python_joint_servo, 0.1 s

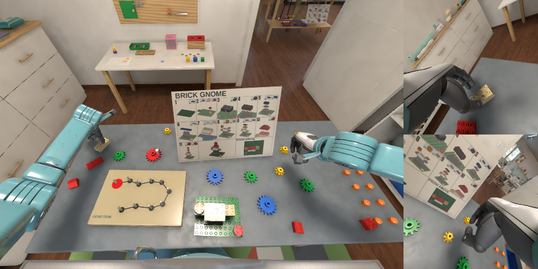R joints 50 74 -70 127 29 -64 75, 429 -321 143, 0 0 -100, 99 -15 0, 3, tips 18 34 106, 18 60 107, 6 44 74. L joints 41 30 -22 63 1 -79 75, 567 466 54, 0 0 -100, -39 -92 0, 40, tips 15 -20 124, 23 -74 125, 7 -75 125. Torso joints 320. Base. Head 0 52. Camera 139 0 629, 62 0 -78, 0 -100 0
right.servo_j([0.879, 1.291, -1.218, 2.224, 0.507, -1.120, 1.303])
right.gripper.move(0.003)
right.move_thumb(0.018, 0.034, 0.106)
right.move_index(0.018, 0.060, 0.107)
right.move_middle(0.006, 0.044, 0.074)
left.servo_j([0.710, 0.516, -0.391, 1.105, 0.014, -1.375, 1.308])
left.gripper.move(0.040)
left.move_thumb(0.015, -0.020, 0.124)
left.move_index(0.023, -0.074, 0.125)
left.move_middle(0.007, -0.075, 0.125)
torso.move(0.320)
base.move(0.000, 0.000, 0.000)
head.move(0.000, 0.901)

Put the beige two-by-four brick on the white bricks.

right.servo_j([0.880, 1.290, -1.218, 2.223, 0.507, -1.119, 1.303])
right.gripper.move(0.002)
right.move_middle(0.006, 0.044, 0.075)
left.servo_j([0.718, 0.500, -0.395, 1.054, 0.001, -1.342, 1.321])
left.move_thumb(0.015, -0.019, 0.124)
